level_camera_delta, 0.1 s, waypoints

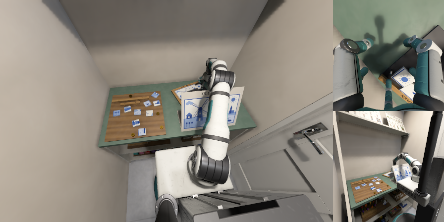R 385 736 811, 17 97 18, -97 20 -16, 115, tips 0 -65 147, 62 -20 146, 39 54 146, -38 53 146, -62 -20 147. Base. Head -8 56. Camera 778, 0 83 56, 100 0 0

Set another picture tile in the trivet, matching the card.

R488500513500502500501t500500500i500500500m500500500r500501500l500500500 B500500500 E495500
